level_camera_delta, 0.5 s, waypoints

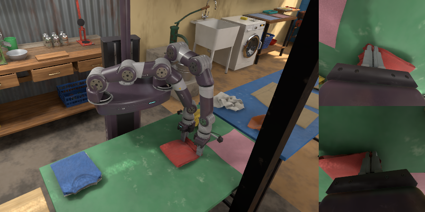R 198 890 1025, -5 100 -4, 80 6 60, 7. L 275 890 915, -2 100 -3, -60 -4 -80, 6. Base. Camera 1709, 3 55 84, 100 -6 0

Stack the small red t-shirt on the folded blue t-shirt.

R498490499500500500498 L498490500500500500498 B500500500
